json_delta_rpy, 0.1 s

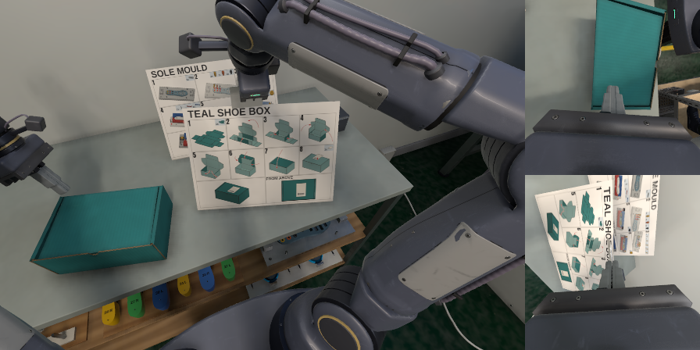R 468 -162 376, 62 -14 -77, 76 -15 64, 0. L 529 297 175, -23 -26 -94, -96 22 18, 0. Base. Head -21 50. Camera 44 -28 630, 59 -23 -77, -36 -93 0

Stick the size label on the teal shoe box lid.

{"right": {"position": {"x": -2.3, "y": 25.3, "z": -12.4}, "rotation": {"roll": -0.1, "pitch": -0.2, "yaw": -0.2}}}
